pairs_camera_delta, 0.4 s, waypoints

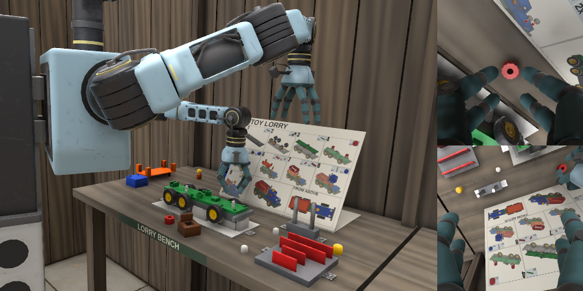R 204 -78 947, -4 98 18, -49 -17 85, 112, tips 19 -66 131, 19 66 131, -19 66 131, -19 -66 131. L 45 132 1107, -5 98 17, 100 5 4, 25, tips 19 20 131, 19 -21 131, -19 -20 131, -19 20 131. Base. Camera 389, 4 -98 -18

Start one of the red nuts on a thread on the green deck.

R: position x=+0 y=+0 z=+0 | L: position x=-2 y=+47 z=+10 rotation rx=+0.4 ry=-0.3 rz=-0.5 grip=-1 index index_x=+0 index_y=+0 index_z=-1 middle middle_x=+0 middle_y=+0 middle_z=+0 ring ring_x=+0 ring_y=+0 ring_z=+0 | base forward=+0 left=+0 turn_left=+0.0
